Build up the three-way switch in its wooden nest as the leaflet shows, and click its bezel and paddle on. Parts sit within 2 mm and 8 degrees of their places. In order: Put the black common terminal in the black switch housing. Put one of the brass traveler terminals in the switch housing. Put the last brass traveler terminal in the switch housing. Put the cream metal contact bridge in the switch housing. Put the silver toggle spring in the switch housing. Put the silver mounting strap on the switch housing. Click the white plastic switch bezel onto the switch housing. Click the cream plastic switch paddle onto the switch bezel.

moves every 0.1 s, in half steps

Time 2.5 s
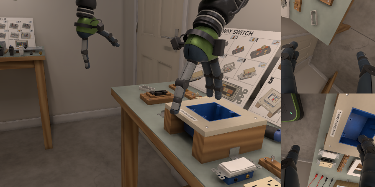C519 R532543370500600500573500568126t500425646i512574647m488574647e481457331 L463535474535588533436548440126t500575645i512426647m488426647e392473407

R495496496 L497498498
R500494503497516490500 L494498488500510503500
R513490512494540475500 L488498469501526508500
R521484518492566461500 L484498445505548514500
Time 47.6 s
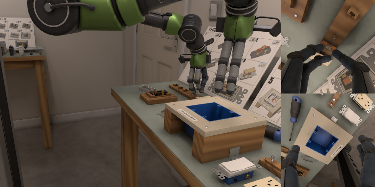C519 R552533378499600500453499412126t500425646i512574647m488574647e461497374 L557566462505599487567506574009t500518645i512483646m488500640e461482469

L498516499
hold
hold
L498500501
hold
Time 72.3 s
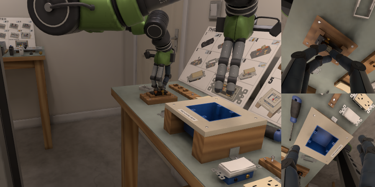C519 R552533378499600500453499412126t500425646i512574647m488574647e461497374 L521564461494600493561509578000t500511645i512489647m488502639e430495472

L494502498506500485500
L494500498507500483500
L494502498
L494500498502500492500
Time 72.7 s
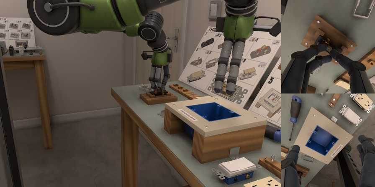C519 R552533378499600500453499412126t500425646i512574647m488574647e461497374 L520564461501600497562502579000t500511645i512489647m488502639e427496473

hold
hold
hold
hold
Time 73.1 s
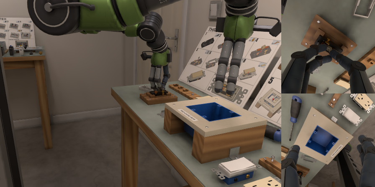C519 R552533378499600500453499412126t500425646i512574647m488574647e461497374 L520564461502600497562501579000t500512645i512489647m488502639e426496473

hold
Lt500504500i500497500m500496503
Lt500503499
Lt500503499
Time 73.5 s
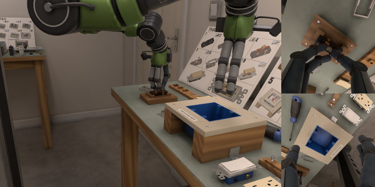C519 R552533378499600500453499412126t500425646i512574647m488574647e461497374 L520564461502600497562501579003t500514645i512488646m488500641e426496473

L498500501t500504500i500497500m500496503
Lt500501501i500497500m500495503
Li500496500m500494503
Li500496501m500494503
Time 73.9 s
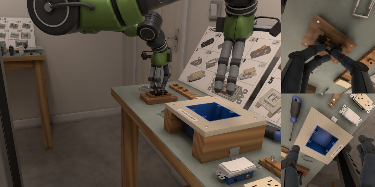C519 R552533378499600500453499412126t500425646i512574647m488574647e461497374 L520564461502600497562501579006t500516645i512486646m488499642e426496473

Lt500499500i500496502m500494503
Lt500499500i500497502
Li500498501m500499501
Lt500498500i500498501m500501500
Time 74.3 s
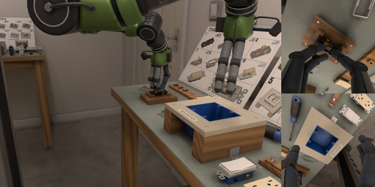C519 R552533378499600500453499412126t500425646i512574647m488574647e461497374 L520564461502600497562501579008t500514645i512486646m488494644e426496473

Li500499501
Lt500499500
Lm500501500
Lt500502500
Lt500503500
L498492499t500504500i500497500
L498478499t500504500
